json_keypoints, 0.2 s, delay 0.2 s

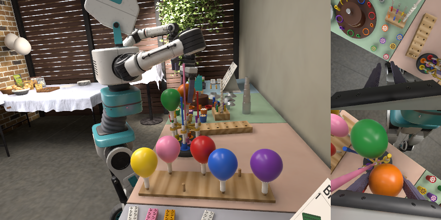R 349 -183 253, -14 2 -99, 10 100 1, 98. L 460 180 369, -1 0 -100, 10 -100 0, 35. Base. Camera -168 -1241 550, 34 90 -29, 92 -37 -8
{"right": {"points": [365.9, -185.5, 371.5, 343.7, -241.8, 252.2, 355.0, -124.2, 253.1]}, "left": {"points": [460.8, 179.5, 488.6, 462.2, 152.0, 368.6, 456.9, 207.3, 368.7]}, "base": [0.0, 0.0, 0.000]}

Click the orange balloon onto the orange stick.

{"right": {"points": [365.5, -187.8, 349.1, 341.3, -239.1, 230.6, 351.5, -133.0, 230.6]}, "left": {"points": [460.9, 179.5, 488.6, 462.3, 152.0, 368.6, 457.0, 207.2, 368.7]}, "base": [-0.1, 0.0, 0.000]}
